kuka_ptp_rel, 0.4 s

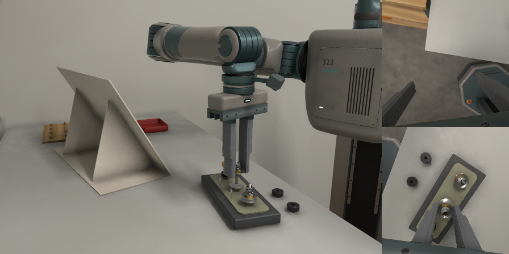R joints 99 18 -91 104 -81 89 -3, 542 -3 78, 0 0 -100, 100 -1 0, 31. L joints -15 129 23 122 124 -74 40, 446 372 197, 0 0 -100, 0 -100 0, 128. Torso joints 556. Base. Camera 1051 489 361, -60 -76 -26, -79 62 -1

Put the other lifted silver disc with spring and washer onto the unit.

R: PTP_REL {A1 -0.86, A2 0.04, A3 -0.51, A4 0.23, A5 -0.98, A6 -0.57, A7 0.14}
R: GRIP(0.7)
